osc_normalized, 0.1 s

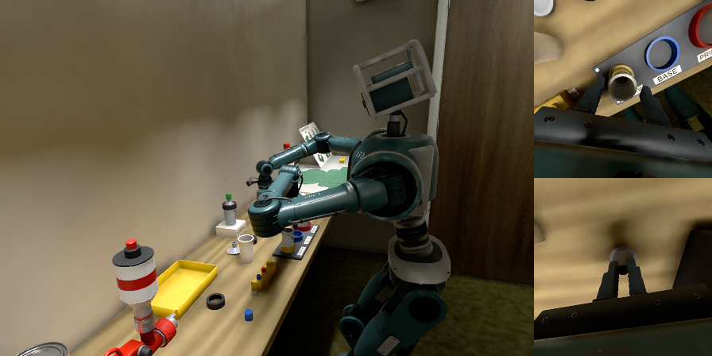R 540 -239 38, 0 0 -100, 0 -100 0, 15. L 371 21 101, 10 -11 -99, -70 -71 1, 55. Base. Camera 66 1090 606, 32 -91 -28, -95 -32 -5

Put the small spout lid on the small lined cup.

[0.000, 0.000, 0.025, 0.000, 0.000, 0.000, 0.87, 0.000, 0.000, 0.000, 0.000, 0.000, 0.000, 0.00, 0.000, 0.000, 0.000]
